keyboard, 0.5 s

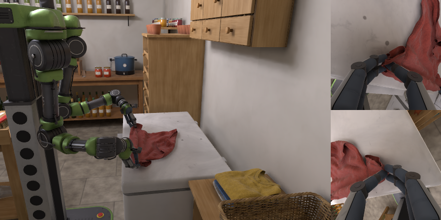R -128 589 959, 34 86 38, -23 47 -85, 0, tips 0 -5 146, 12 5 147, -12 6 147. L -191 590 1406, 43 87 -26, 49 -46 -74, 0, tips 0 6 145, 12 -6 147, -12 -4 146. Base. Camera 1484, 0 32 95, 100 -1 0

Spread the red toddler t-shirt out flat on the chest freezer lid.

R> d5 f9 w1 j1 L> d2 f8 s1 j1
